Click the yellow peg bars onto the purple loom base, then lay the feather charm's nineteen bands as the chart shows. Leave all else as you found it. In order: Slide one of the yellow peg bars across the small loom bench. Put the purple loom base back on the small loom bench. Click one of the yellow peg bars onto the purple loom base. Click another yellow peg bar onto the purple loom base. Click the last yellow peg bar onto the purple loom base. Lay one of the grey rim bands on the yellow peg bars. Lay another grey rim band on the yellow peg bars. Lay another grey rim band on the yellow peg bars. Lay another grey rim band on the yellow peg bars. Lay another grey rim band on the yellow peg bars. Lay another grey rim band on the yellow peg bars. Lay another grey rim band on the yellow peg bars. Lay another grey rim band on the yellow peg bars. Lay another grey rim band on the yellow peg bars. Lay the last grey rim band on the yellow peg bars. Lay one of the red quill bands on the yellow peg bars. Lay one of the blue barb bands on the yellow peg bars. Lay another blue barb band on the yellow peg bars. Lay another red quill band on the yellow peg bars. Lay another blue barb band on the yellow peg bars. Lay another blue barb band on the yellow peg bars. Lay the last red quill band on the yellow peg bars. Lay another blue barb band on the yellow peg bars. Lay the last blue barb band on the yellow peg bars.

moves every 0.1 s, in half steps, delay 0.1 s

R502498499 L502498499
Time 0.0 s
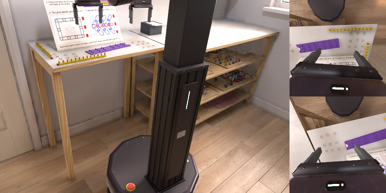C531 R500570575500600500415500448110e567520514 L437566529500600500415500448110e483519455

B502498506
B506492520
B511485537
B515480551
B518478557
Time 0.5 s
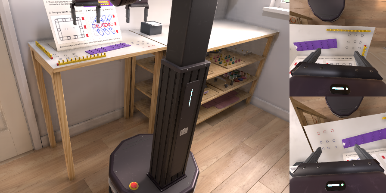C531 R492570578500600500420500439110e565520524 L434566526500600500420500439110e486519457

L503500501 B517479555
B514482546
B509488530
B503496512
hold
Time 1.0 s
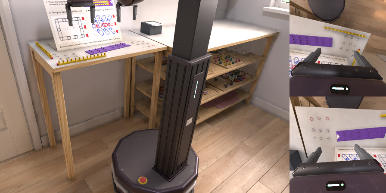C531 R480571582500600500430500429110e560520538 L430566522500600500430500429110e492519461

hold
hold
hold
hold
hold
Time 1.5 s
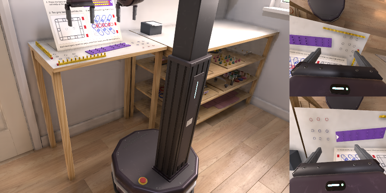C531 R480570581500600500430500429110e560520538 L430566521500600500430500429110e492519460

hold
hold
R500498500510500508500 L485508498500502500460
R496498505519500519500 L462520500500502500460
R494498509531500530500 L437532501500504500460
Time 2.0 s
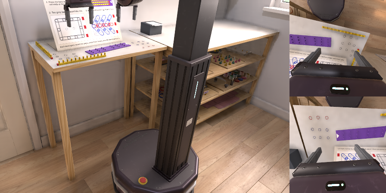C531 R480570582494600507430500429110e565520538 L426568521500600500429500430110e489519461

R490496511539502540500 L419542503500506500500
R489494509541500543500 L409546502501506502460
R490492506540500541500 L407546501501506502460
R495494503533500534500 L407548501501506502460
R498494504526500526500 L407548501501506502470
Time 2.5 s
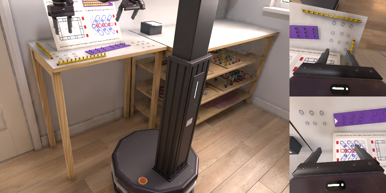C531 R477569584461583540429500429110e587513554 L402581522501600499425500434041e466518465

R497494502519500519500 L411544501501506502500
R500496500512500512500 L420540500501506502500
R502498499 L436534499
R503500501501500502500 L450524498501504502500
R503498501 L467514499
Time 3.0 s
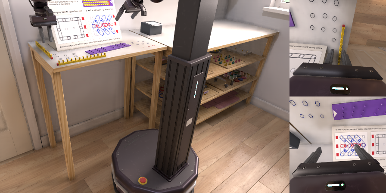C531 R476568585453574547429500429110e589512556 L381592523501600500422500437026e446509470

L481508500
hold
L500498500
hold
hold
hold
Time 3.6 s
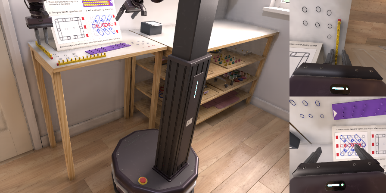C531 R477568585453574547429500429110e589512556 L378593523500600500422500438026e443507471

hold
L503498498
R503498498 L505496497
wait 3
R502498499
hold
Re500512496 L502496499e498510501
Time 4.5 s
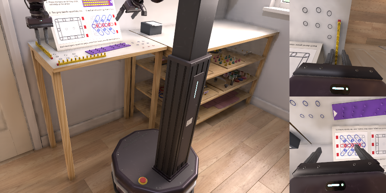C531 R477568584453574547429500429110e590511556 L379593523500600500422500438026e444507471

Re499520498 Le502520499
R502496499e499524503 L503496498e504528500
Re500526507 Le506532501
Re500532507 Le506536501
Re498536508 Le505540504
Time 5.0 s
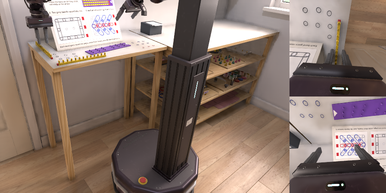C531 R477568584453574547429500429110e590518557 L379593523500600500422500438026e446516470

Re497538511 Le506542506
Re496538512 Le507542507
Re493538511 Le506542510
Re493538511 Le505540511
R502500499e492536514 Le505536511
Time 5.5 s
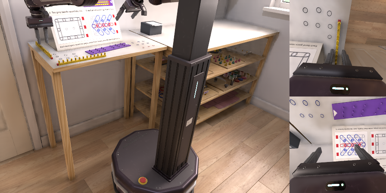C531 R477568585453574547429500429110e590528560 L379593523500600500422500438026e449528471

Re492530514 L502500499e503532512
Re491526512 Le502526511
Re492520510 Le501520509
hold
R502500499e495508503 Le496504505
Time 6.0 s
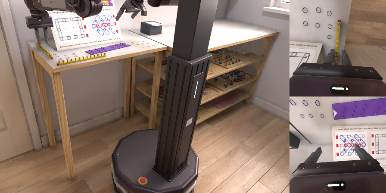C531 R477568585453574547429500429110e588534564 L379593523500600500422500438026e450535474

Re496506500
hold
hold
hold
L501508502
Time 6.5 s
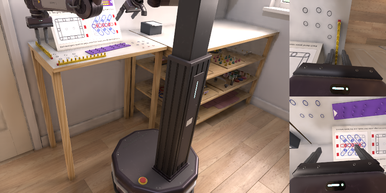C531 R477568585453574547429500429110e588535564 L379593523500600500422500438026e450536474

L499516503
L500516500
L502510499
hold
hold
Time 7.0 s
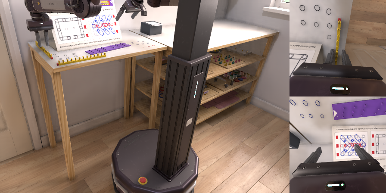C531 R477568585453574547429500429110e588535564 L378597523500600500422500438026e449535473

hold
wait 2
L503510501502500499500
L503522501
L501528502
L503530501
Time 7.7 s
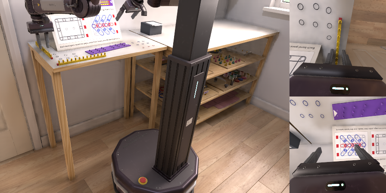C531 R477568585453574547429500429110e588535564 L378601524501600500422501438026e448535472

L503526501
L502516499
L502506499501500502500
hold
hold
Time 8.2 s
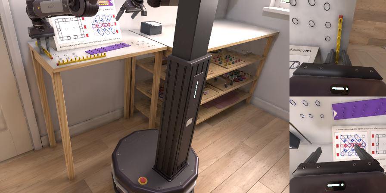C531 R477568585453574547429500429110e588535564 L379605524500600501422500438026e447535471

L502498499500500500474
hold
hold
hold
hold
hold
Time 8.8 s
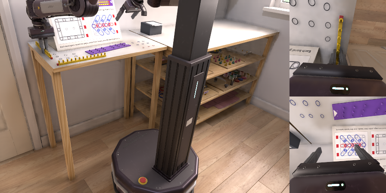C531 R477568585453574547429500429110e588535564 L379605524500600501422500438009e447535471

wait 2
R506504513501498502460 L502484499
R511512529501494502460 L504470500
R518522545501490502460 L516458499500494500500
R524528558502488503500 L532454499500484500500
R528534565502486503500 L562464494500466500500
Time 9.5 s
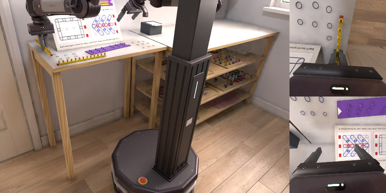C531 R479572593450573546433500426108e596535552 L380599524500600501424501435009e452537472

R529536567502486503460 L594476492500448500500
R525534567502484503460 L611484493500440500500
R519532566502484503460 L613486496499438498500
R506528562503482505460 L610490507499438498500
R488526557503478505471 L604496523499440498500
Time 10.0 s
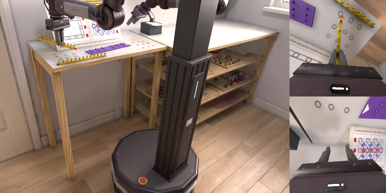C531 R485581611441571540444500417035e598534551 L407593522499600501466501406009e478544466

R470522554501474506500 L596502542500442500500
R453518550503472508500 L590506557500444500500
R441516546504470507500 L584508571500446500500
R435514540504468507500 L582510579502446499500
R437510532503470508500 L580510580502446499500
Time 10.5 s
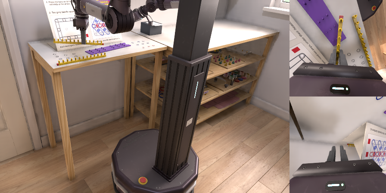C531 R474588626428565524468500405014e584535567 L432594537499600499519500402009e480545462

R441510522501474506500 L580510580502448499500
R443510514501478506500 L582510579502448499500
R445508506501482506500 L579510578502450499500
R448506499502484503500 L562512563500460500500
R450506496502486503500 L541514540500472500500
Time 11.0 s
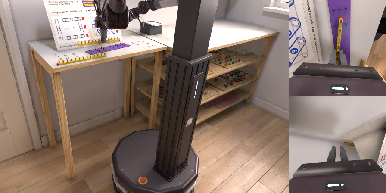C531 R457591631421560508489499401014e567532578 L454597560500600499563500423009e477543473

R451506493500486504500 L522514520503484501500
R450506491499486503500 L509512504
R452504494501488502500
R456506494501488502500
R464506494499488503500
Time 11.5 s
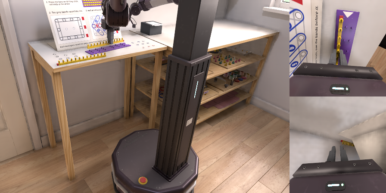C531 R444593631419558498502500400014e550527584 L458600564499600500571500429009e478543475

R472502496499492503500
R481500495501494502500
R490498495
hold
R500496496
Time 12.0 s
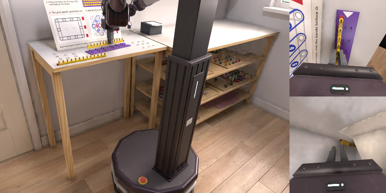C531 R438595630418556493509500400014e542523586 L458600564499600500571500429009e478543475

hold
hold
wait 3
R500496493 L498500497
hold
R501496494 L498498497
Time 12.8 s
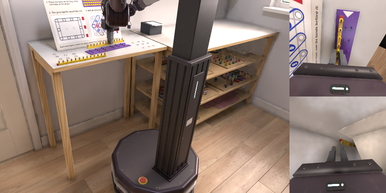C531 R437594630418557493509500400014e542523586 L458601564499600500571500429009e478543475

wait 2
L501500497
L500502496
L500506496
L499508494501500497500
L500506496
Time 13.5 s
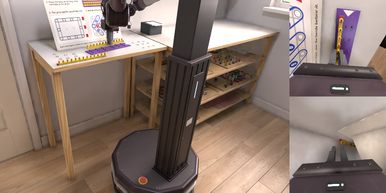C531 R437594630418557493509500400014e542523586 L458602563500600500571500429009e479543475

L501506497500500500500
L499510498
L499512498
L499512498
L499516498
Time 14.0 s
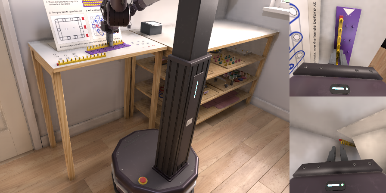C531 R437594630418556493509500400014e542523586 L458603563500600499571499429009e479542476

hold
hold
hold
hold
L501510497
L501506497501500502514
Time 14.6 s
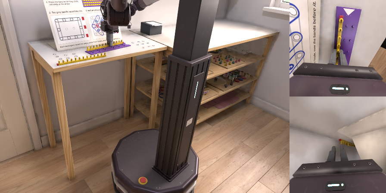C531 R437594630418557493509500400014e542523586 L458603563501600499571499429009e479542476

L501506497501500502511
hold
hold
hold
L500504496
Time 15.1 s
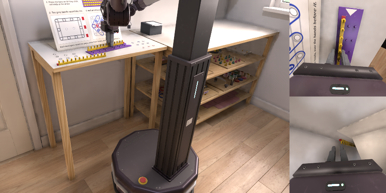C531 R437594630418557493509500400014e542523586 L458603563500600499571499429020e479542476

hold
L500492496
L499478494
L496462486
L491456470500502500506
L479468440500504500500
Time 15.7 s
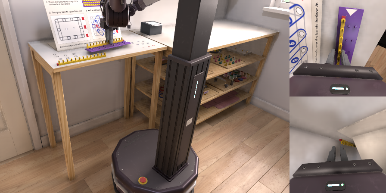C531 R437594630418557493509500400014e542523586 L456597560500600500570500429020e478543472

L469484411500506500500
L462492397500506500500
L460494393500506500500e532504426
L461496390500508500500
L462498392500508500500
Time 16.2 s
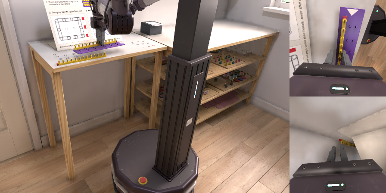C531 R437594630418557493509500400014e542523586 L446594534500600500566500425026e485545451

L460498393500506500500
L462498397497506499500
L472504421497506499500
L483510449
L491512475
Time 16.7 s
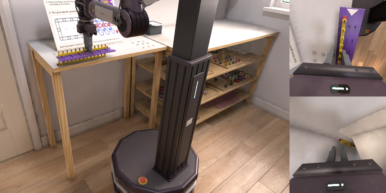C531 R437594630418557493509500400014e542523586 L437595510501600500562500421026e496542441

L497510492
L500506500
hold
hold
hold
hold
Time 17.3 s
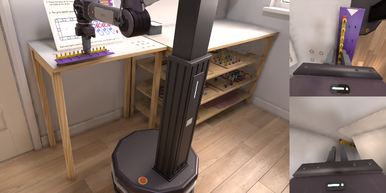C531 R437594630418557493509500400014e542523586 L437596510500600500562499421026e496542441

L501498497500500500474
hold
hold
hold
hold
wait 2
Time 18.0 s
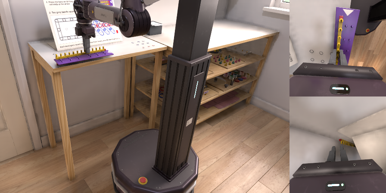C531 R437594630418557493509500400014e542523586 L437596510500600500562499421009e496542441

hold
L503494501
L504486502
L508486521
L520492551501498502500
L528498572501494502500
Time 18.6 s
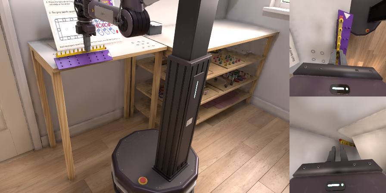C531 R437594630418557493509500400014e542523586 L438594513500600500562499422009e493543442

L529500578500494500500
L531500580502496499500
L533500581502496499500
L533500581502494499500
L531498580503494501500
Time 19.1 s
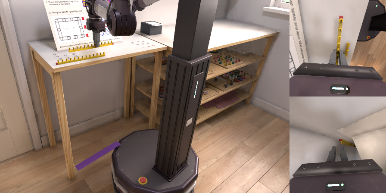C531 R437594630418557493509500400014e542523586 L447595536500600499566499425009e482545454

L531498580503496501500
L531500580500496500500
L529502574500496500500
L527506566503496501500
L521514548503496501500
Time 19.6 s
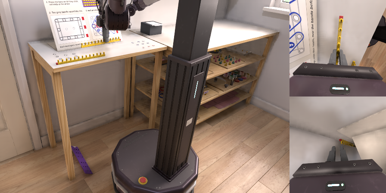C531 R437594630418557493509500400014e542523586 L455595558500600500569500428009e478543471

L512522528
L505528511
L501530502
L501524497
L501516497
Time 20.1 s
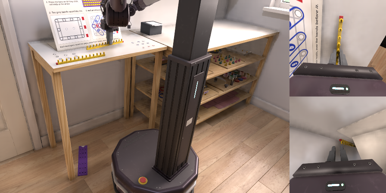C531 R437594630418557493509500400014e542523586 L457603564500600500570500429009e478543475

L501508497
hold
hold
hold
L504492495
L510486494
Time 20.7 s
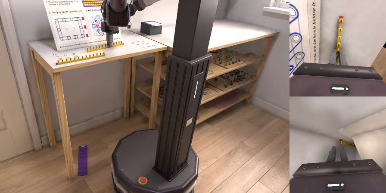C531 R437594630418557493509500400014e542523586 L457604563499600500570501429009e479543475

L529488487500504500500
L548494482500506500500
L557498479500506500500
L556498477500506500500
L556498477500506500500
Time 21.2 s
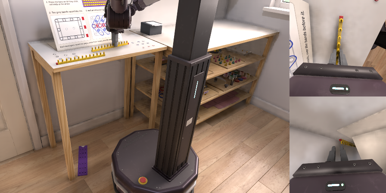C531 R437594630418556493509500400014e542523586 L468602560499600500567501426009e481544469

L555498478500506500500
L547502481499504498500
L537504484499504498500
L524508490
L513512494
